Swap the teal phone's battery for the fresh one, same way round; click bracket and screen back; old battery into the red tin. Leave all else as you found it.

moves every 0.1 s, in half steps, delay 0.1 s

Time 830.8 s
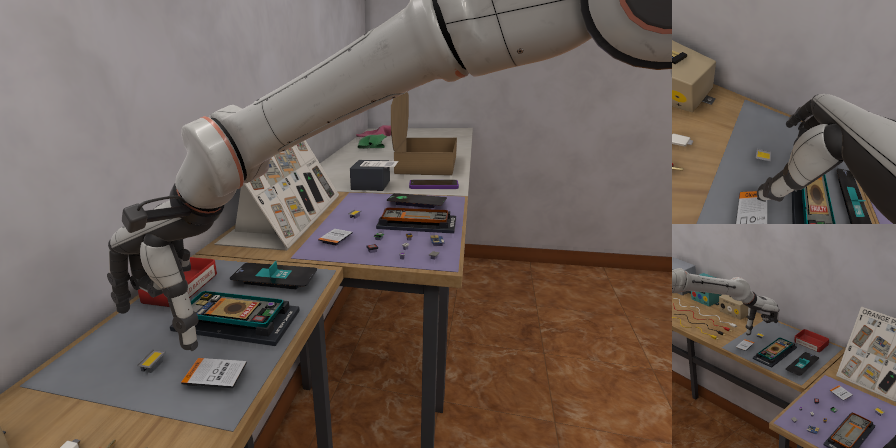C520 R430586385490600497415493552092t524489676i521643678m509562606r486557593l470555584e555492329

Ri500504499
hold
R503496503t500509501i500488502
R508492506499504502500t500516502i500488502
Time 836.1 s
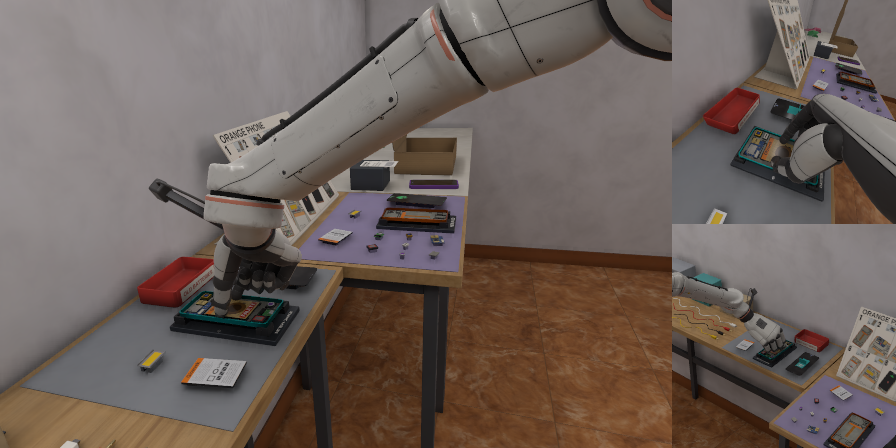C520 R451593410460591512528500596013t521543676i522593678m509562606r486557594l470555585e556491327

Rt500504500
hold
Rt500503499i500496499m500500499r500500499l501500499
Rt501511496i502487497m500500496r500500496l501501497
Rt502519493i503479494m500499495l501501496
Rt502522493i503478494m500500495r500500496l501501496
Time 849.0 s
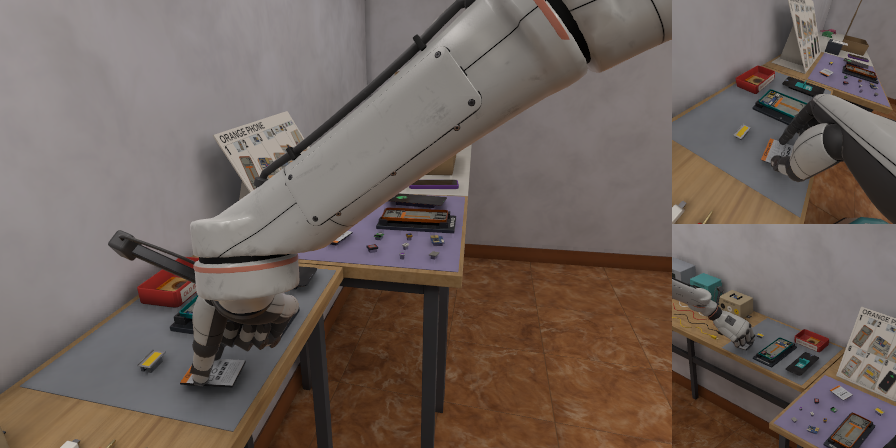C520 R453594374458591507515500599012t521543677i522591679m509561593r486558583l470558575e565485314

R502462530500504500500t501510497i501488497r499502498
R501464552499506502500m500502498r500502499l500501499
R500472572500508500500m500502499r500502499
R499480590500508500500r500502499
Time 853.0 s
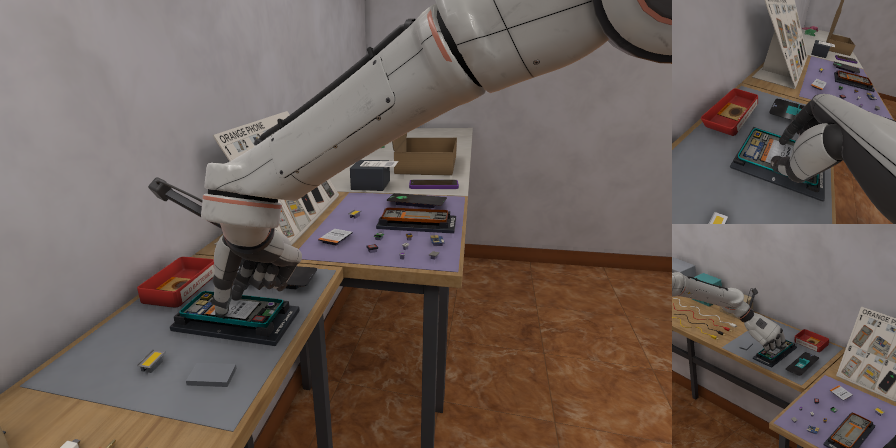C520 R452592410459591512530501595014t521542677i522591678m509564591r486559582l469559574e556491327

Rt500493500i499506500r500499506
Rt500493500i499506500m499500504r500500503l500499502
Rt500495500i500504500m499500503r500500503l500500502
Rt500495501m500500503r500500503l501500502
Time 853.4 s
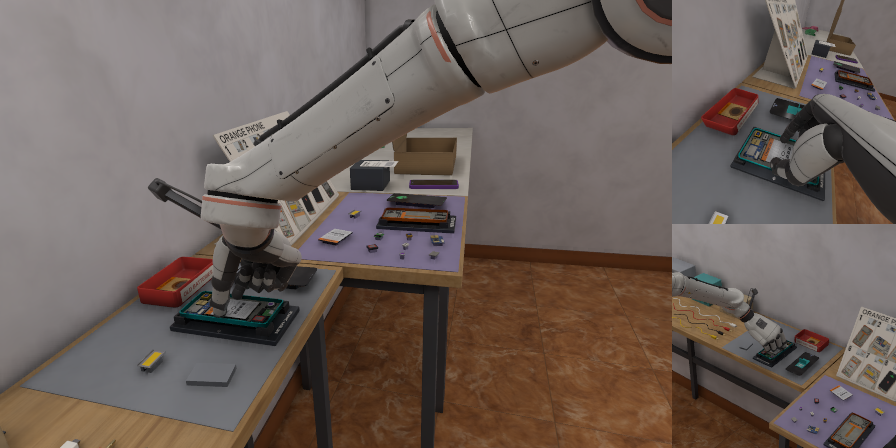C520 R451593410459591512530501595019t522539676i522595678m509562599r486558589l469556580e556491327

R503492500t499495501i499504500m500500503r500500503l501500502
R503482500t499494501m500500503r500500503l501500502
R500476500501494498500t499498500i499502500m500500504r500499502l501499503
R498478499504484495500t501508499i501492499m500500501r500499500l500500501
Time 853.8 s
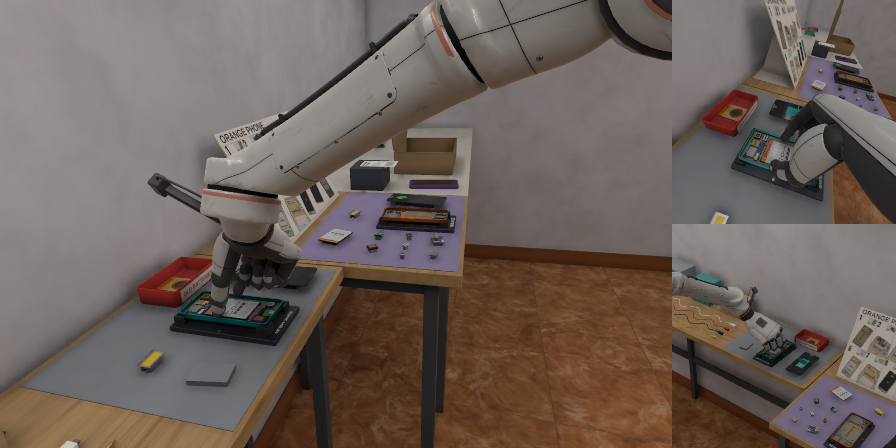C520 R451590410459591512529501596026t521534677i521599678m509562603r486558593l470556582e556491327

R497482495505478494500t501517497i502485497m500500496r500500496l500501497
R495486493504474495500t500500501i500501500m500500501r500500501l500500501
R494488492504474495500t499495501i499504501r500500502
R495490493504480495500m500500503l500500502
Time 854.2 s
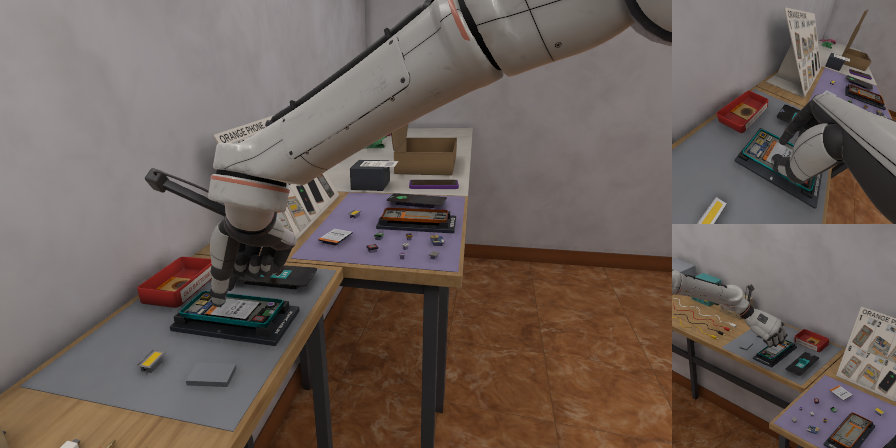C520 R450587409462592508512497599014t522542676i522593677m509562603r486557592l470556583e559489326

R496492492503486497500t500497500m500500501l500500501
R498494496501490498500
hold
hold
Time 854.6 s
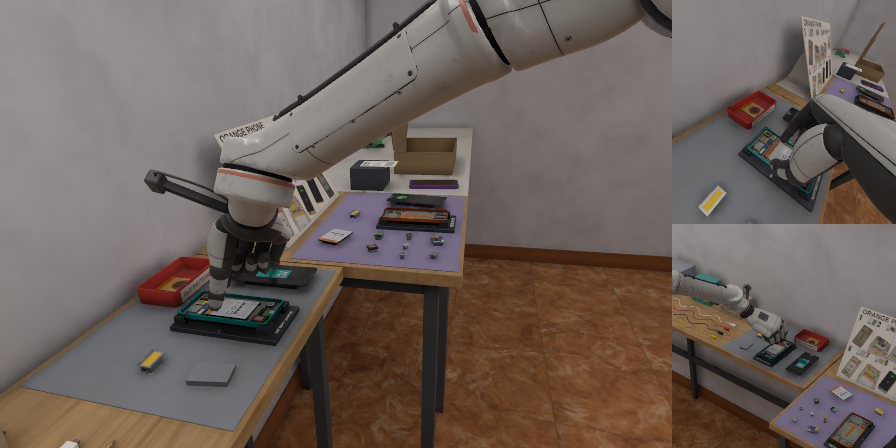C520 R449586407464593506502495600021t521537676i521596678m509562605r486557594l469556584e561488326

R501498498500500500500
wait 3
R503498500t500498501i499503501
Rt500487503i499515503
Rt500470503i499528503
Rt501461500i499542498
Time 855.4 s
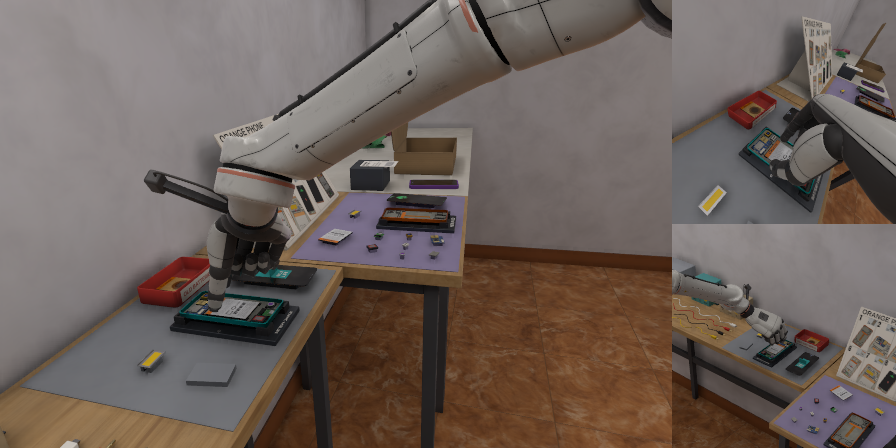C520 R449586407464593506502495600027t521533678i521601679m509562605r486557594l469556585e561488326

Rt501462497i501532497
Rt500475495i501521496
Rt500487497i502510498
Ri501504499
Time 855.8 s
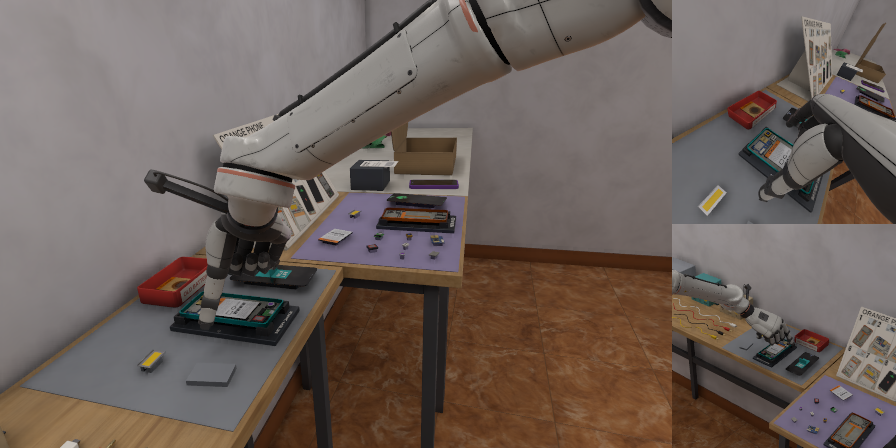C520 R449586407464593506502495600093t522489677i521644678m509562605r486557594l469556585e561488326

hold
Rt500505501i500497501
R500494497500498500500t500511502i500489502
R496486492501494498500t500513501
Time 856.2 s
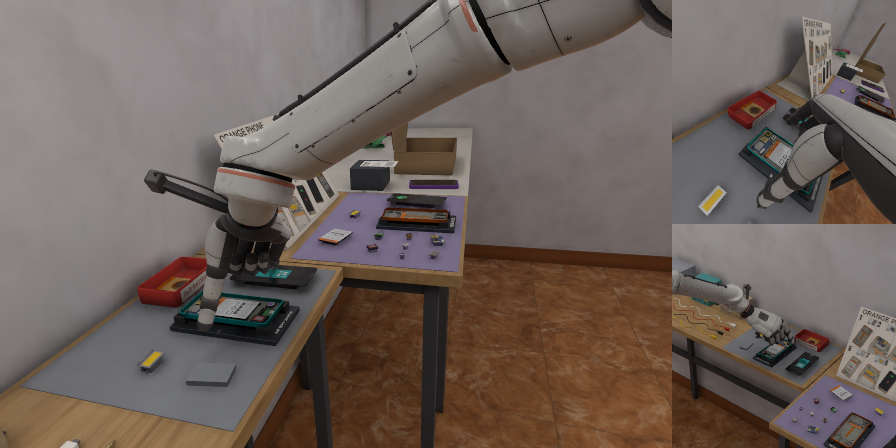C520 R449586407464593506502495600098t522485675i522647677m509562605r486557594l469556585e561488326

R490480487503486497500t500513500i500490500
R485484483502478494500t499510500i499490500
R484490482505472491500t499511500i499489500
R482492478506468492500t500513500i500488500
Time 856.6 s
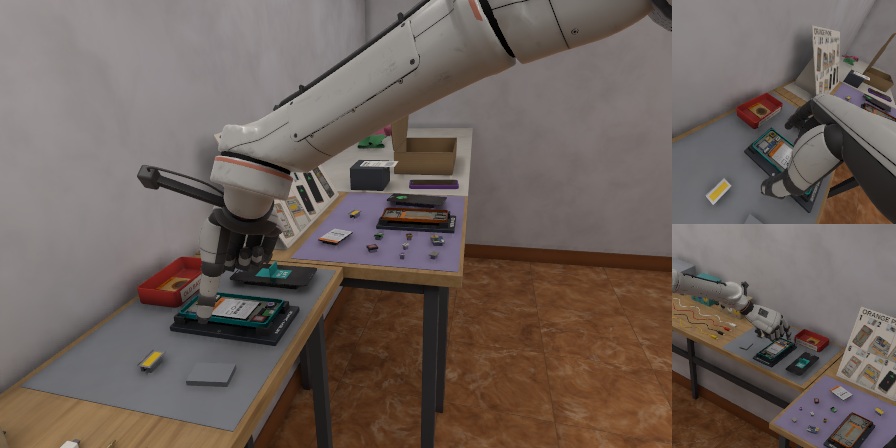C520 R447584404466594503492493599075t522501677i522633678m509562605r486557594l469556585e561488325

R479492475506464492500t500511500i500490500
R479494475505464491500t500510500i500490500
R478496477505464491500t500509498i500489495
R478498477506464492500t500509492i500489490
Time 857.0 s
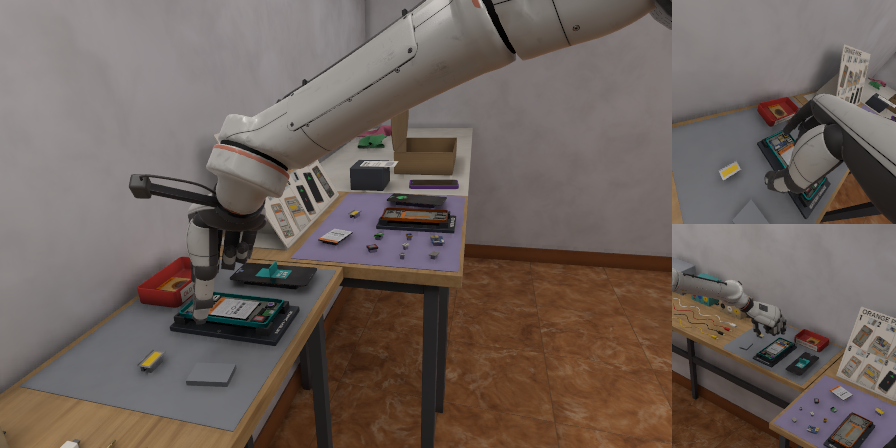C520 R442583399473596500466491593054t521515677i521619678m509562605r486557594l469556585e562488325

R481500476505464494500t500510485i501488482
R479502475504464493500t501507486i502489483
R478504477505464491500t500503493i502490489
R479506475505466491500t502506491i502492496
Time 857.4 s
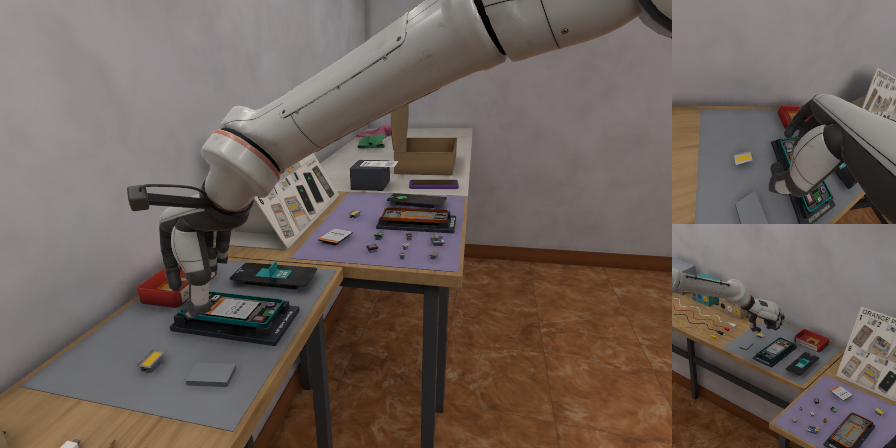C520 R438583394480598497441490580033t522528663i523602661m509562605r486557594l469556585e560489326

R481506476505466494500t502506493i501497499
R482510478504466493500t502510494i500497500
R482512478504466493500t499499502i500498499r500500499
R482516478504466493500t499502502i500494498m500500497r500500496l501500497
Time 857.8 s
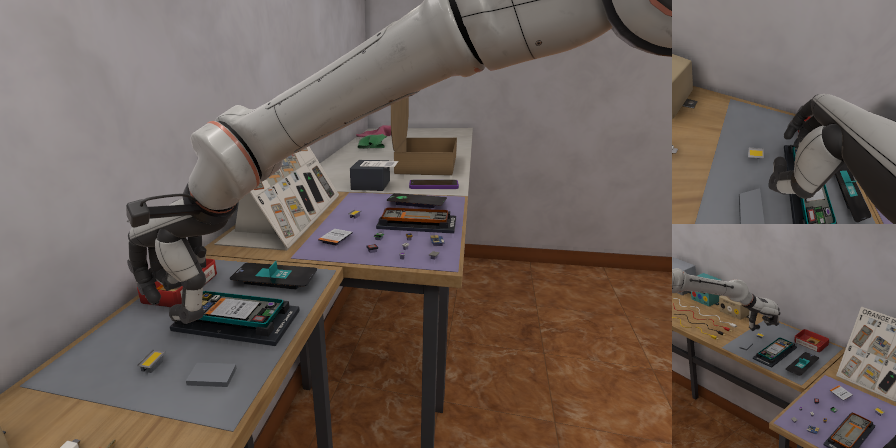C520 R433585388488599498421492561023t524535655i524595656m509562605r486557594l469556585e557491328

R484518479505466491500t500499499i500499500m499500500r500499500l501500500
R485522483505466491500i500501501r500500501
R487526484502470494500t501502498
R492532488501476496500t501504499
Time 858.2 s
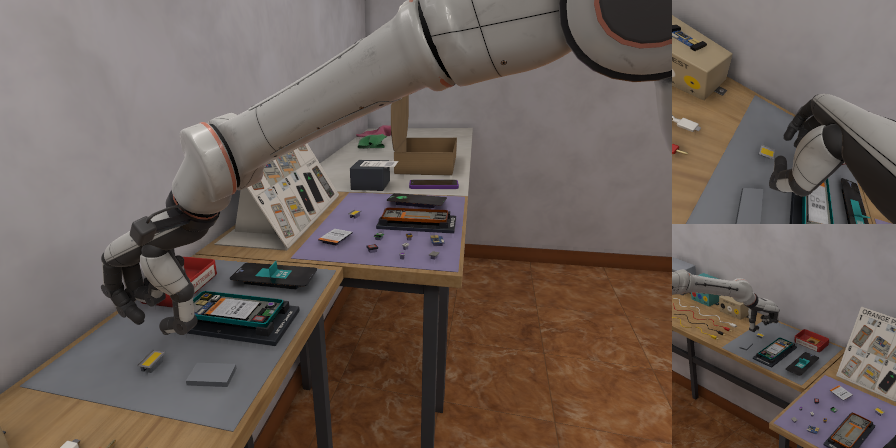C520 R429590384496600500408496538020t523536655i524593656m509561604r486557593l470555584e552494330

R496530492501486498500t501503500
R500524497500494500500
R501514498
hold
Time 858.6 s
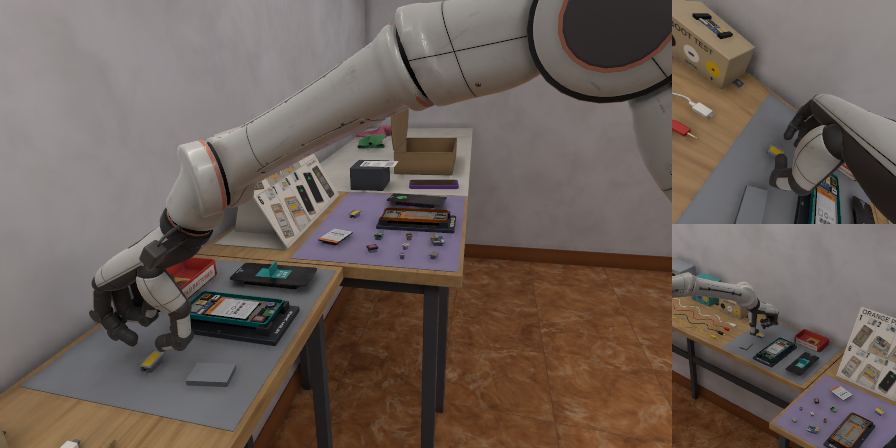C520 R428596382498600501404498526018t524539654i524594657m508562605r486557594l470556585e549497332

hold
hold
hold
R503502500
R503506500
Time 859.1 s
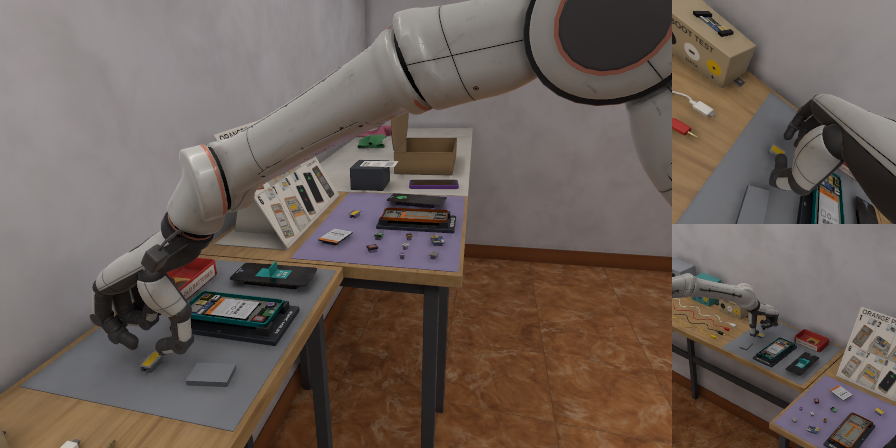C520 R428597382498600500404498526018t524539655i524594657m508562605r486557594l470556585e548497333

R503512500500498500500
R503514500
R503512500
R503506500
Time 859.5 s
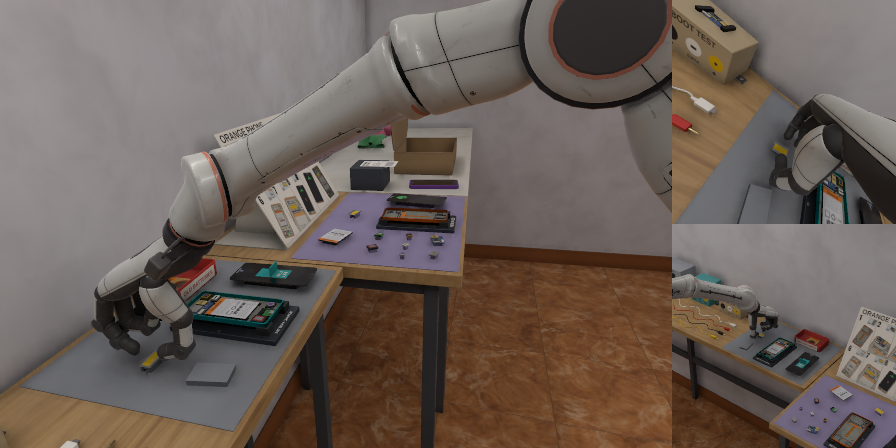C520 R428600382498600500403498526018t524539655i524594657m508562605r486557594l470556585e548498333

R503502500
hold
hold
hold
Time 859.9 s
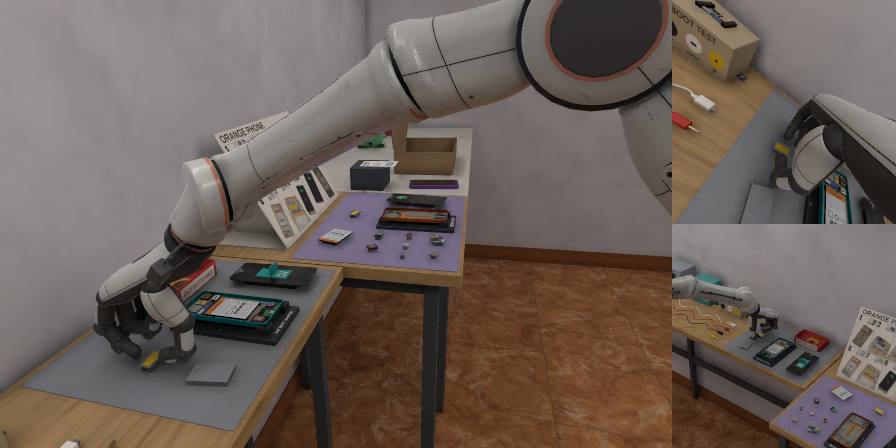C520 R428601382498600500403498526018t524539655i524594657m508562605r486557594l470556585e547498333

Rt500504500i500495500
hold
Ri500495500
Rt500503500i501494500
Ri501494500
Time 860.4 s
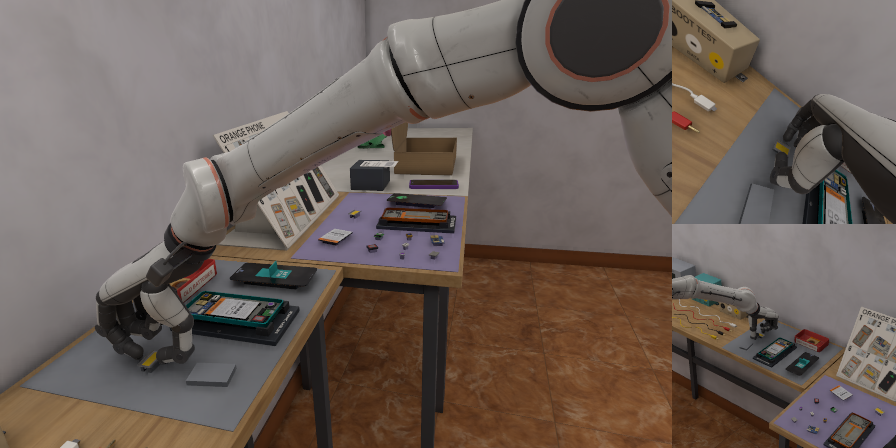C520 R428601382498600500403498526012t524543655i525590657m508561605r486557594l470556585e547498333

Rt500502500i501494499
Rt500503500i500494499
Rt500503500i500494500
Rt500504500
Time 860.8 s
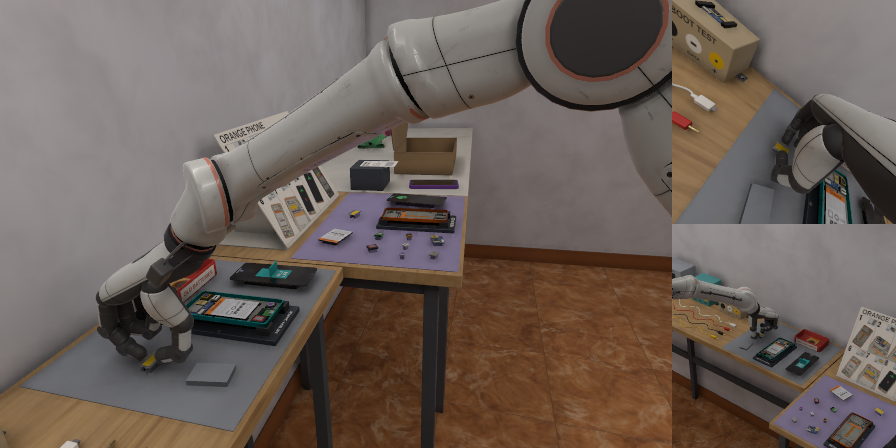C520 R428601382498600500403498526006t524546655i525583657m508561605r486557594l470556585e547498333

Rt500501499i500498499
Rt500504497i501496496m500501498r500500497l500500498
Rt501507496i502492495m501500495r500500496l500500496
Rr500500496l501500496
Rt501509497i502490496m500500495r500500496l501501496
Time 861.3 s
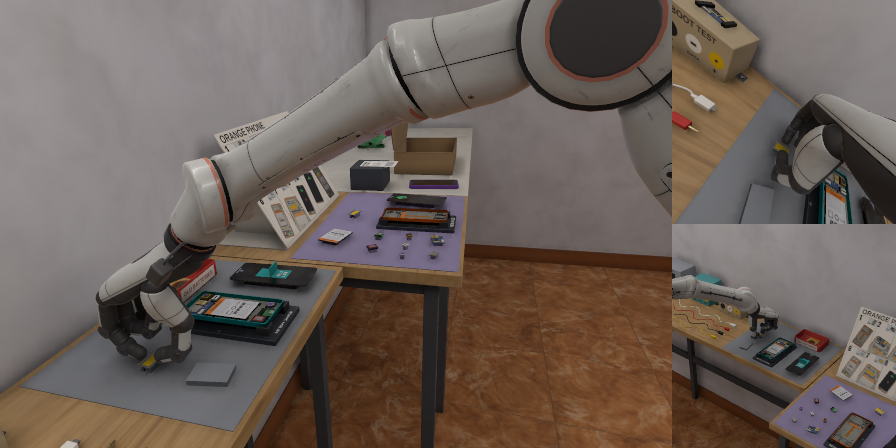C520 R428601382498600500403498526006t525546654i526583657m509562603r486557591l470556583e547498333

Rm500500496r500500496l501501496
Rm500500496r500500496
Rm500500496r500501496l500501497
R503492500m500500496r500501496l500501497
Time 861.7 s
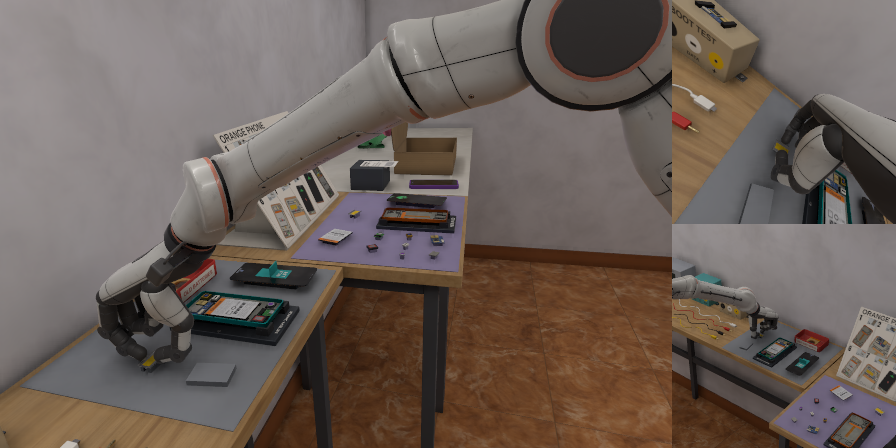C520 R428601382498600500403498526005t525546655i526583658m509562597r486557586l470557578e547498333

R503482500m500500496r499501496l500501497
R506468508m500501496r499501496l500501497
R512460520
R523462542
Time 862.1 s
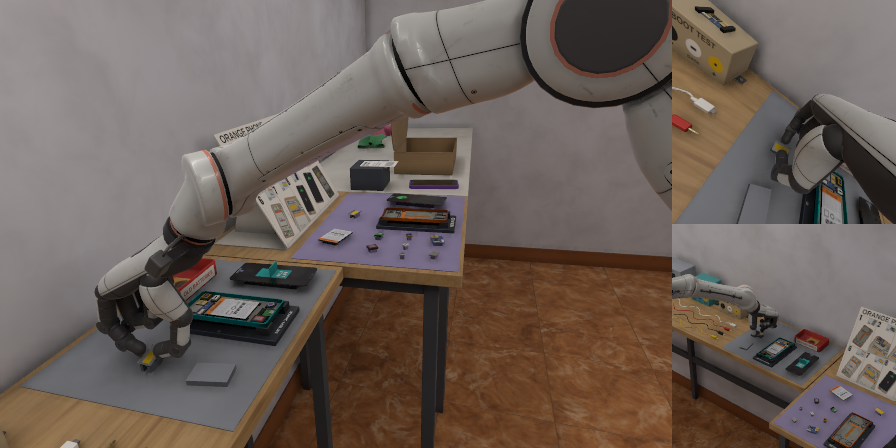C520 R428598382498600500403498526005t525546655i526583658m509562592r486558582l470558574e549497333

R533470568500502500500m500501498r500502499l500501499
R541480585
R545492588499502502500
R541502580500502500500r499502499
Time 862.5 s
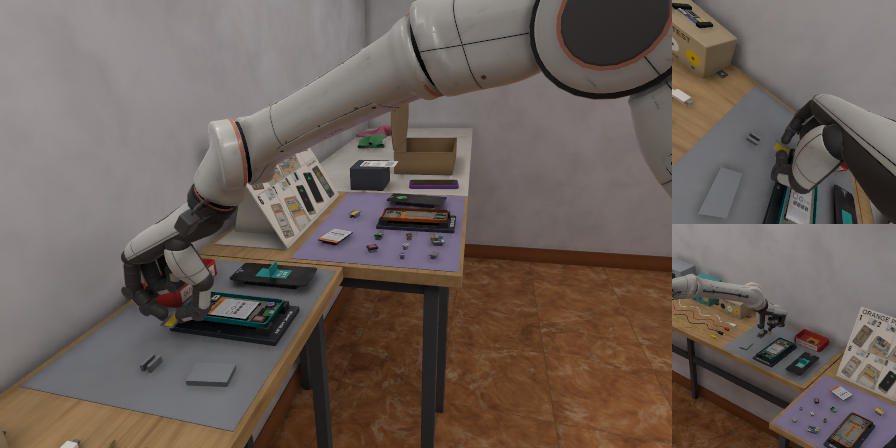C520 R434591396498600501404498526006t525546655i526583658m509564589r486560580l469559572e552497337

R532508565
R521512543
R512516520
R505510504
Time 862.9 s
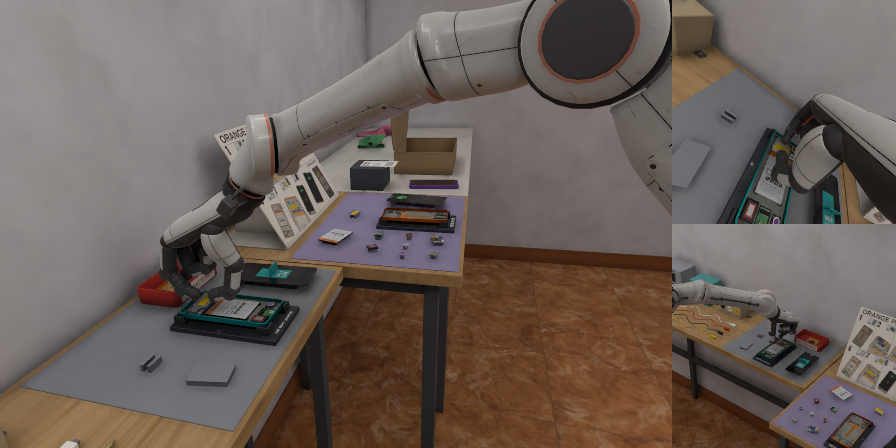C520 R441593410498600500404498527006t525546655i526583658m509564589r485561579l469560572e553500343

R503504500
hold
hold
hold
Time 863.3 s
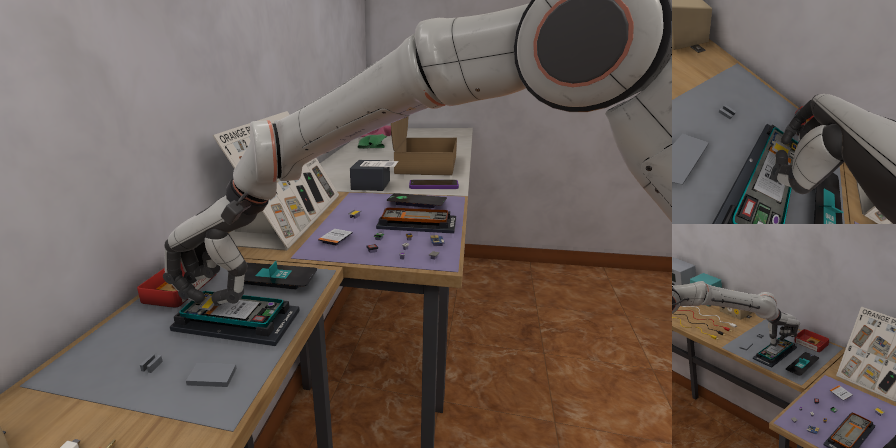C520 R441595411498600500404498527006t525546655i526583658m509564589r485561579l469560572e552500344

hold
R500498500499502502500
R500498500496500502500
R500500503492500501500
R500502503490500502500
R502502501490500502500
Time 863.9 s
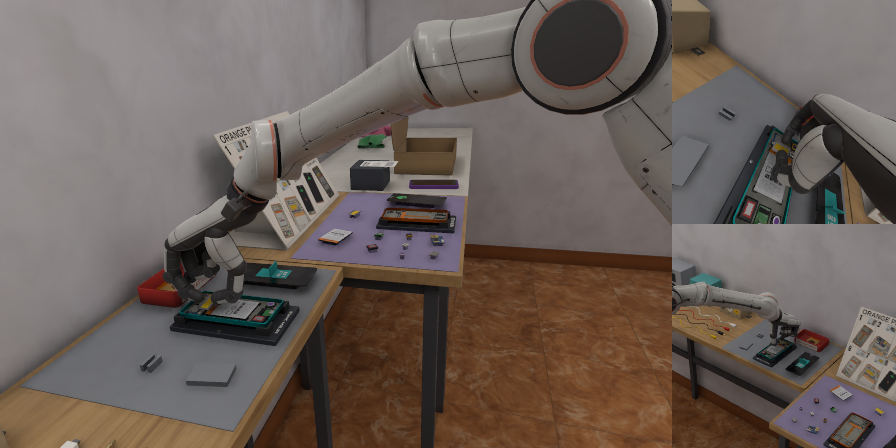C520 R441595411497600497404498528006t525546655i526583658m509564589r485561579l469560572e552501345

R500500500492500504500
R500502500493500502500
R502506501
R503506500
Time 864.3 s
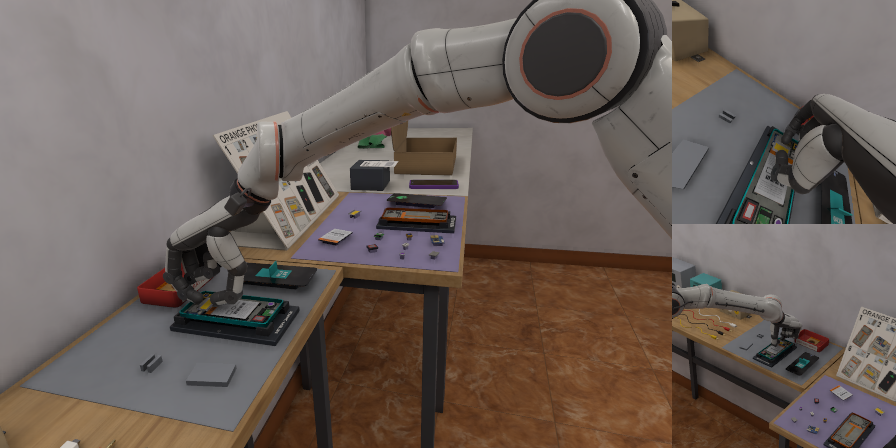C520 R440596411496599491404498528006t525546655i526583658m509564589r485561579l469560572e551503347

R503504500
R503504500
hold
R501498498
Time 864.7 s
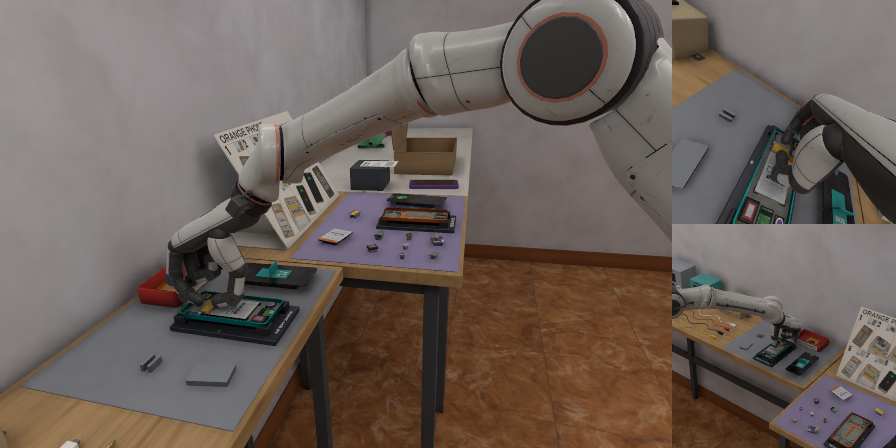C520 R441597411496599491404498528006t525546655i526582657m509564589r485561579l469560572e551503347

hold
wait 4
Rt500506498i500495497
Rt500501500i500499500
Rt500499500i500501500
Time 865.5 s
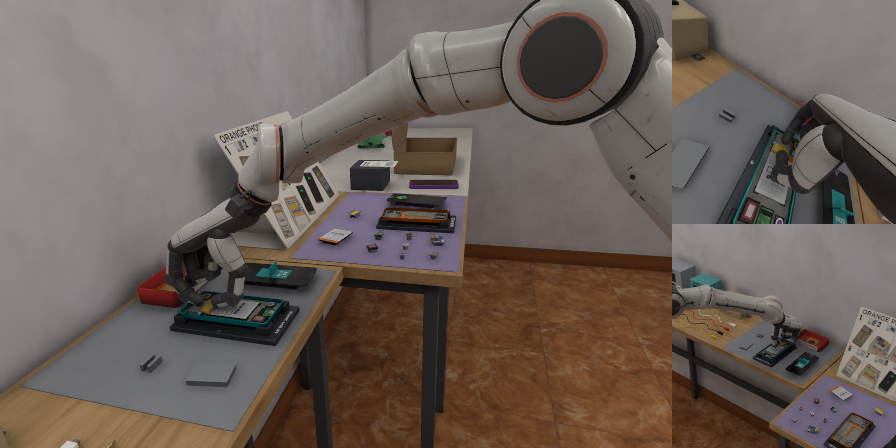C520 R441597411496599491404499528006t525546655i526582657m509564589r485561579l469560572e551503347

Rt500498500i500502500
Rt500497500i500503500
Rt500496500i499507500m500499505r500499502l500499502
Rt500499499i499505499m500498510r500497509l501497507
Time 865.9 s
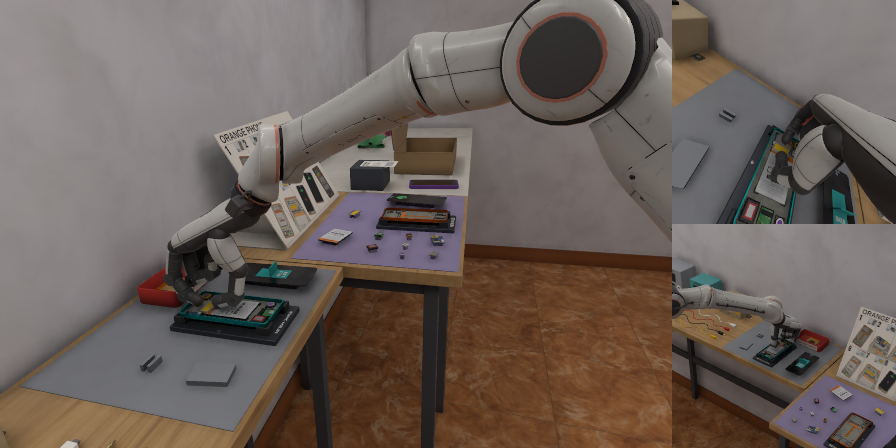C520 R441597411496599490404499528010t525543655i526585658m509564589r485561579l469560572e551503347

Rt500501499m500497511r500498506l501498505
Rm500499510r501496506l501498507
Rt500502500m500501507r501497505l501499506
R502496501m500500503
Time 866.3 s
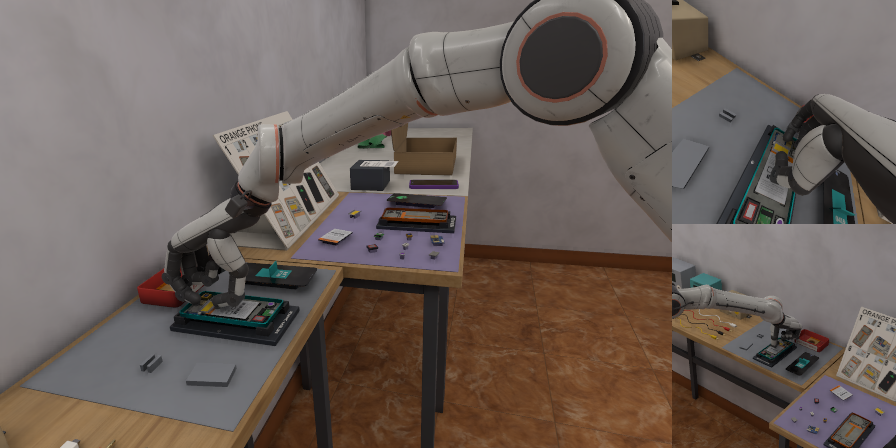C520 R441597411496599490404499528010t525543654i525589657m509561602r486557587l469556580e551503347

R502492501m500501502r500500503
R503490500504500498500m500500502r500501502l500500502
R504490498515498497500
R503492497518498497500r499501502
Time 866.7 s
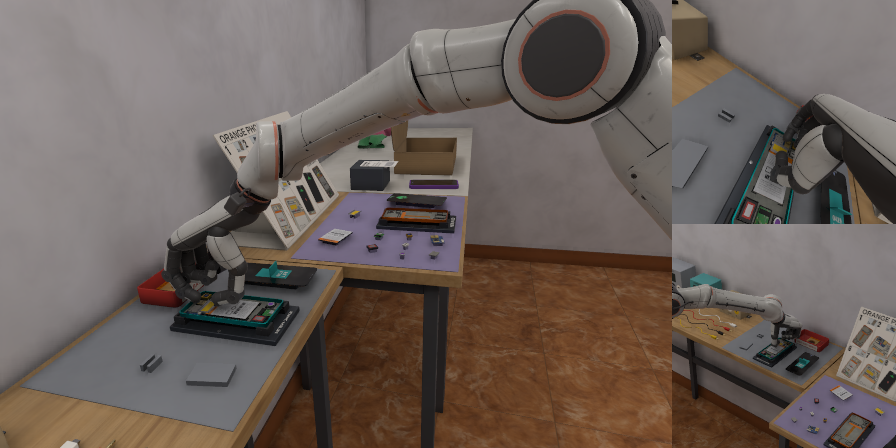C520 R441596411497600493404499528010t525544655i525589657m509561605r486556592l470556584e551503347

R501496498513500497500
R500498500
hold
hold
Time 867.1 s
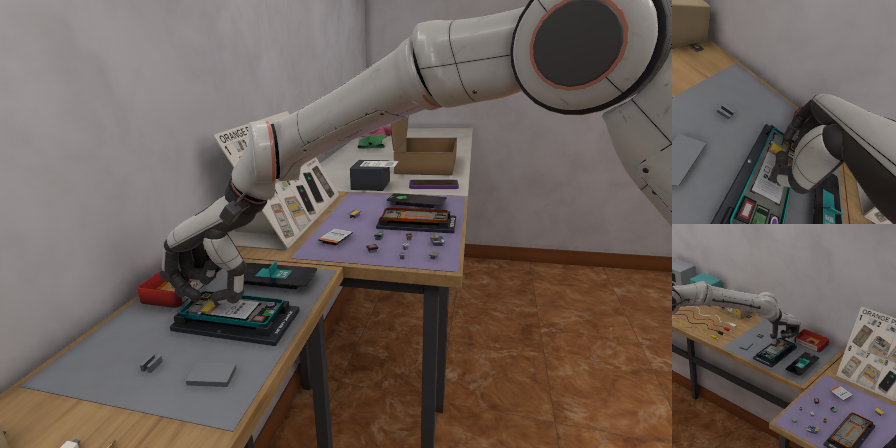C520 R441595412498600501404498527010t525544655i525589657m509561606r486557593l469556585e552500344

Rt499501500i500498500
Rt499505500i500495500
hold
Rt500504500i500495500
Rt501502500i501495500
Rt501502500i501495500
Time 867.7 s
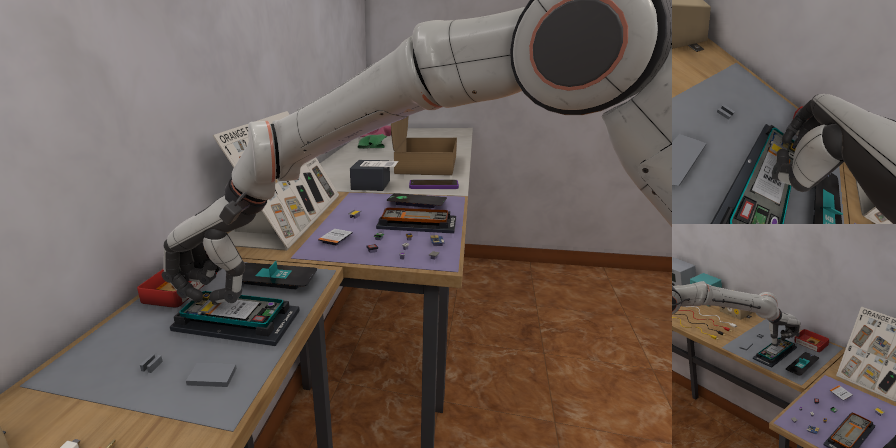C520 R441595412498600501404498527003t524549655i525585657m509561606r486557593l469556585e552500344

Rt500503500
Rt500504500i500498500
Rt500499500
Rt500501499i500496499m499500499r500500499l501500499
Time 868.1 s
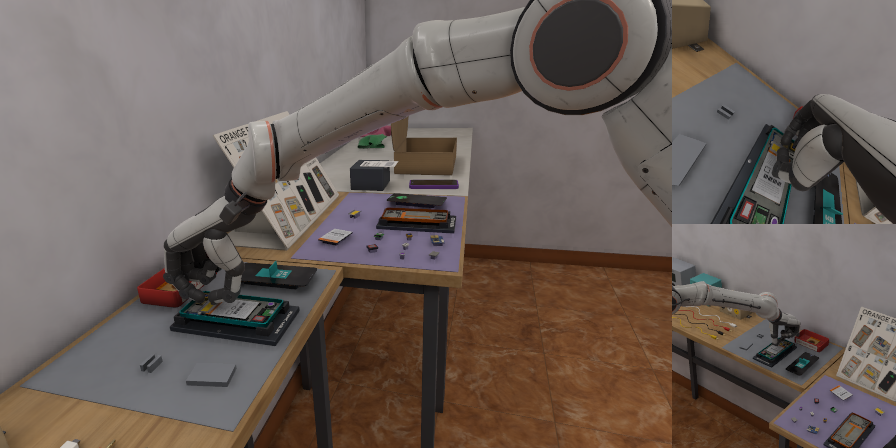C520 R441595412498600501404498527000t524552655i526580657m509561606r486557593l469556585e552500344

Rt500499500i500499500m499500500r500500501l501500500
R503502500t500504498i500497498m500500499r500500499l501500499
R503506500t500502500i500501500m500501501r500500501l500499500
R501508498
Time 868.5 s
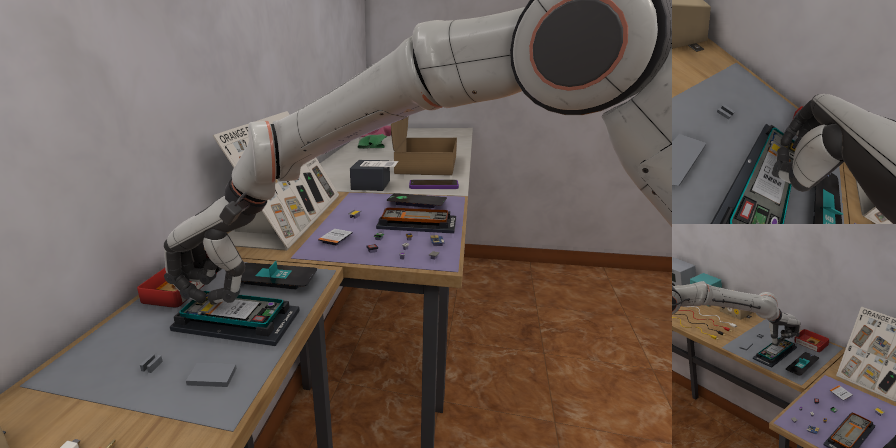C520 R441595412498600501404498527000t525552654i526578657m509561605r486557593l470556585e552501344

R501508498
R503508500
R503512500
R503516500t500501500i500499500
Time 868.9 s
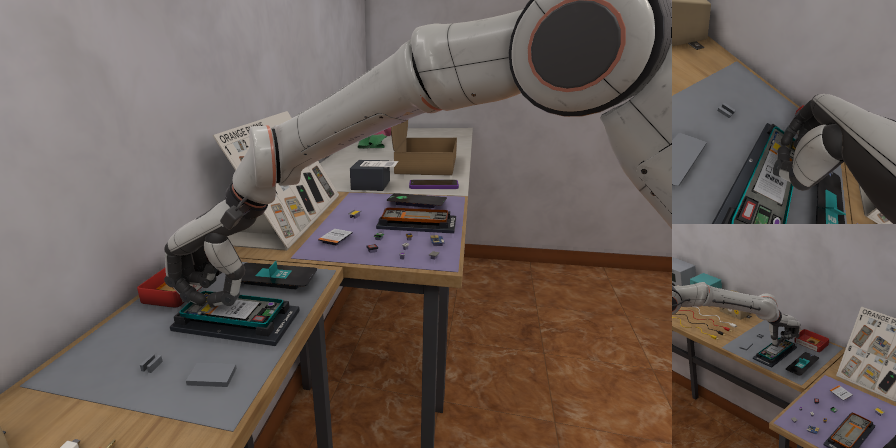C520 R441597412498600501404498527000t525554654i526579656m509562605r486557594l469555585e552501345

R503520500t500504499i500496499m500500496r500501497l501501497
R503524500t501507497i501494497m500499495r500500496l501501496
R504524498i501494498r500500496l502501496
R505526497m500500495r500500496l501501496
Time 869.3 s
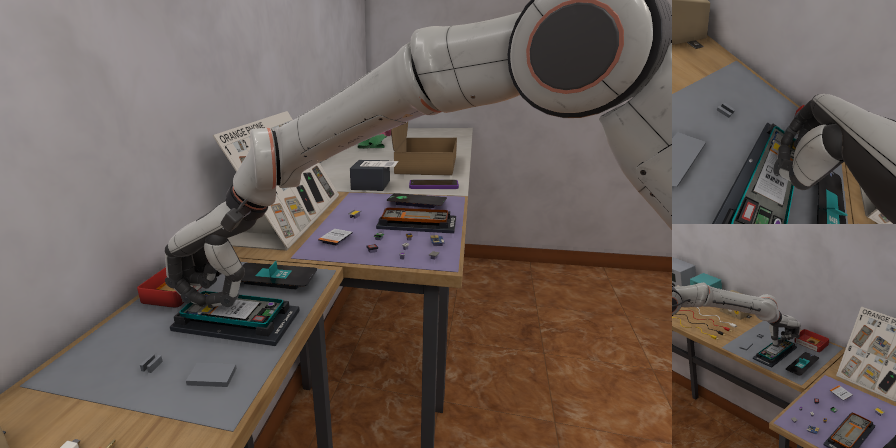C520 R440598412497600501404497527000t525557652i527576653m509562602r486557591l470556582e551501345

R507528495m500500495r500500496
R507530495r500501496l500501497
Rm500500496r500501496l500501497
Rt500503500m500500496r500501496l500501497
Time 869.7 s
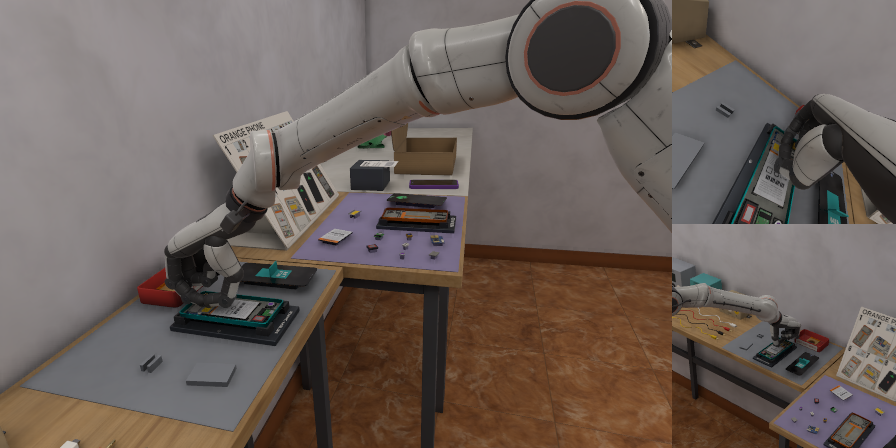C520 R440598412497600501404497527000t525558651i527575652m509561597r486557587l470557578e551502345

hold
Rm500501496r500501496l500501497
R507522495t500502500i500498501m500501498r500501498l500500498
R509502495t500498502i499502503m500500503r500499503l501499502
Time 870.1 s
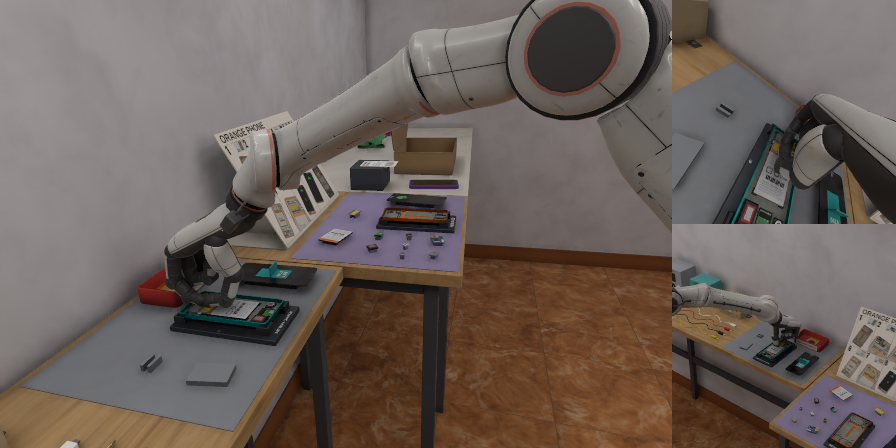C520 R440598412497600501404497527000t525558651i527575652m509562592r486558582l469558575e551502345

R507476495t499492503i498508504m500499511r500499509l501499505
R505446497t499490503i498509504m500499508r500499507l501498510
R504432498i499507502r500500504
R503452500m500500503r500500503
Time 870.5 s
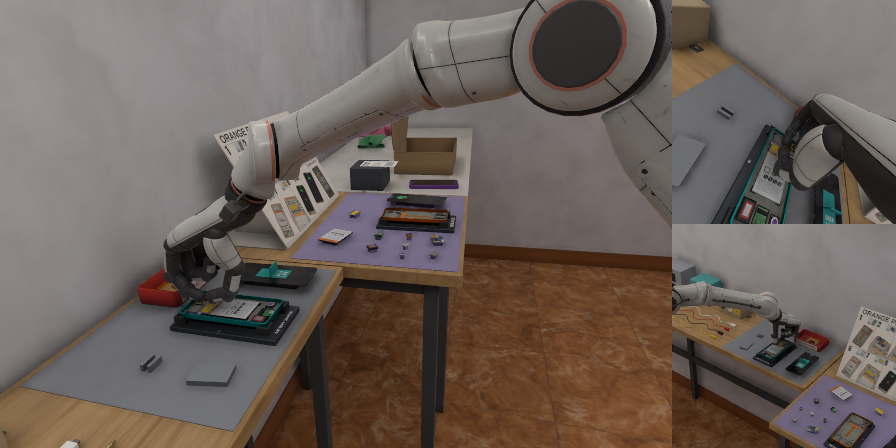C520 R441593411498600500404498527000t524552654i526582656m509561600r486557589l470557579e552500344

R502476501r500500503
Rm500500503r500500503
Rm499500503r499500503
Rm499501503
